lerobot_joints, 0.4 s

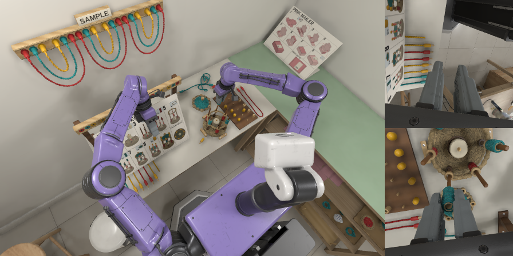R joints 127 65 49 106 -49 -95 65, 484 -335 202, 0 0 -100, 2 100 0, 17. L joints 119 14 62 71 98 130 -90, 470 67 312, -50 1 -87, -87 2 50, 19. Torso joints 780. Base. Camera 122 215 1096, 31 -33 -89, -59 -80 9
{"right_j1.pos": 126.6, "right_j2.pos": 64.9, "right_j3.pos": 49.1, "right_j4.pos": 106.1, "right_j5.pos": -48.7, "right_j6.pos": -95.4, "right_j7.pos": 64.5, "right_grip.pos": 18, "left_j1.pos": 119.1, "left_j2.pos": 14.1, "left_j3.pos": 61.5, "left_j4.pos": 70.5, "left_j5.pos": 98.2, "left_j6.pos": 129.7, "left_j7.pos": -90.2, "left_grip.pos": 20, "t1.pos": 780.0, "forward.pos": 0.0, "left.pos": 0.0, "turn_left.pos": 0.0}

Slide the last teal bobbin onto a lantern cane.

{"right_j1.pos": 117.7, "right_j2.pos": 64.7, "right_j3.pos": 49.0, "right_j4.pos": 105.7, "right_j5.pos": -57.8, "right_j6.pos": -85.5, "right_j7.pos": 61.6, "right_grip.pos": 14, "left_j1.pos": 119.0, "left_j2.pos": 14.1, "left_j3.pos": 61.5, "left_j4.pos": 70.7, "left_j5.pos": 98.2, "left_j6.pos": 129.4, "left_j7.pos": -90.1, "left_grip.pos": 20, "t1.pos": 781.4, "forward.pos": 0.0, "left.pos": 0.0, "turn_left.pos": 0.0}
